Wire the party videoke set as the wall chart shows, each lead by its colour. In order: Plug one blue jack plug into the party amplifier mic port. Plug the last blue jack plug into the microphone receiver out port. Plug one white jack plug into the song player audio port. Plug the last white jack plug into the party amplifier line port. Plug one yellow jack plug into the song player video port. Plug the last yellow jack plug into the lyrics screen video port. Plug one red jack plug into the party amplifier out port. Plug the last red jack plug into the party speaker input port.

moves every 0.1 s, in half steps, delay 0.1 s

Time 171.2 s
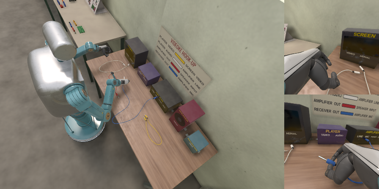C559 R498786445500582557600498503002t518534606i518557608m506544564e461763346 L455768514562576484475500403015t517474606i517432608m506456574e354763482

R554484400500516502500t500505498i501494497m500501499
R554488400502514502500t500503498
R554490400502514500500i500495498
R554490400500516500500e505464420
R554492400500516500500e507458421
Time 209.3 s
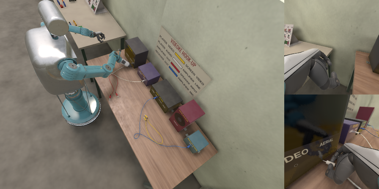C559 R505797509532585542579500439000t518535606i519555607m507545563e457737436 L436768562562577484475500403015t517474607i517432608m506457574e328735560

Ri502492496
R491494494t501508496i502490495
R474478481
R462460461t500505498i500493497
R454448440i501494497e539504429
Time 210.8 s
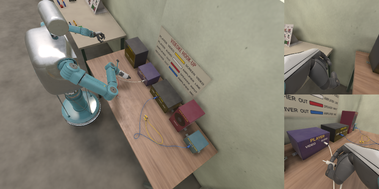C559 R506779455536583543577500437000t518535606i519555608m507545563e473732382 L436768562562577484475500403015t517474607i517432608m506457574e328735560

R564506408502504500500e488462419
R566508408502504500500e486462425
R568508409502508498500e484466438
R571510413502510498500e484470450
R574512418502512498500e489478465
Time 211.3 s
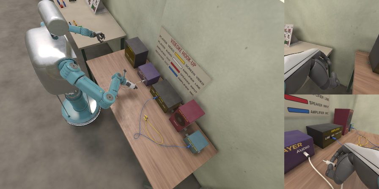C559 R523781430539581543574500433000t518535606i519555608m507545563e470723360 L436768562562577484475500403015t517474607i517432608m506457574e328735560

R577514422502518498500e494488481
R577514436502522498500e502498502
R573516455502526498500t500505498i501494497
R559514478500528498500i502493496
R540512496500524500500t501507497i502492495
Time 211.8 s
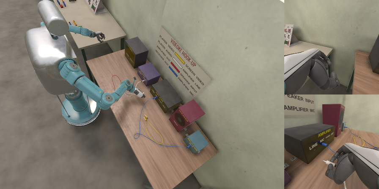C559 R544785413548580536560500420000t517535606i519555608m507545563e469720358 L436768562562577484475500403015t517474607i517432608m506457574e328735560

R522508506500516500500t501506497i501493496
R511502504500508498500t501503498i500496497
R505500503
hold
hold
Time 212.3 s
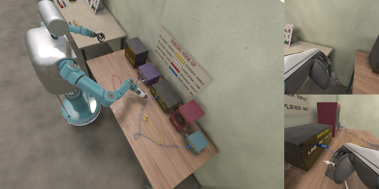C559 R548787413552580531551500414000t518535606i519555608m507545563e471724364 L436768562562577484475500403015t517474607i517432608m506457574e328735560

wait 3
R511500502499502504500
R525500503496504509500
R538498507494504511500
R543496510492504512500
R537498511494504509500
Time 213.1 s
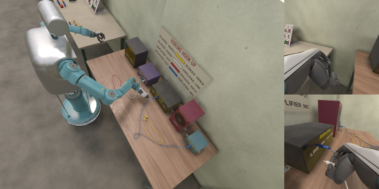C559 R553787413548583528549500413000t518535606i519555608m507545563e474724369 L436768562562577484475500403015t517474607i517432608m506457574e328735560

R526498509497502505500
R515498505498500502500
hold
hold
hold
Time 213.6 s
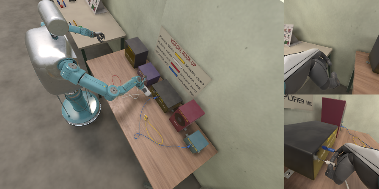C559 R559786415544586524548500412000t518535606i519555608m507545563e476724377 L436768562562577484475500403015t517474607i517432608m506457574e328735560

hold
hold
R502500498
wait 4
R502502502
R505502503
R507500505
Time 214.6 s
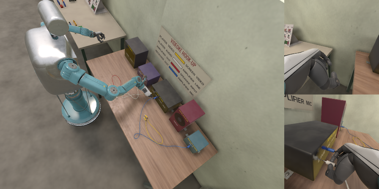C559 R559787415544586524548500412000t518535606i519555608m507545563e476724377 L436768562562577484475500403015t517474607i517432608m506457574e328735560

R509498506
R509500506
hold
R500500500t501504498i501494497
hold
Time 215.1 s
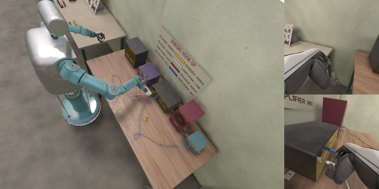C559 R561787416544586524548500412000t518535606i519555608m507545563e476725379 L436768562562577484475500403015t517474607i517432608m506457574e328735560

hold
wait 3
Rt501505498
R502500502505500493500t501507497i501492495
R505500503509500484500i501491495
R507500507508500486500t502510496i502489494
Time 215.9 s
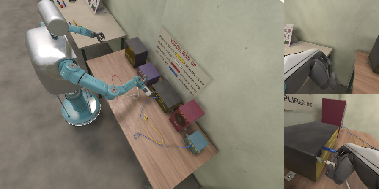C559 R561786416548584526548500412000t517535606i519555608m507545563e476725378 L436768562562577484475500403015t517474607i517432608m506457574e328735560

R510500508t502512494i503488492
R511498512t502514493i503486491
R511496512t503515491i504485489
R511496514t504517490i504483488
R513496516t504518490i504482487
